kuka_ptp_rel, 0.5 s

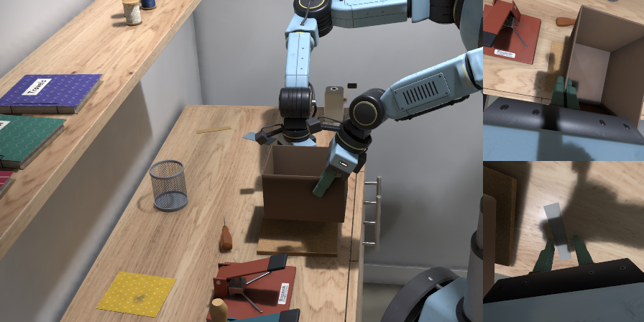R joints 86 47 -110 93 -95 68 57, 467 -274 24, 0 -1 -100, -17 -99 1, 37. L joints 107 0 -128 72 -71 34 21, 567 -70 141, 34 -33 -88, -71 -70 -1, 2. Torso joints 339. Camera 1313 828 893, -46 -73 -50, -82 56 -7

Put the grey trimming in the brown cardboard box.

R: PTP_REL {A1 -0.93, A2 -0.84, A3 -0.18, A4 -0.09, A5 -0.77, A6 -0.75, A7 1.08}
L: GRIP(0.0)
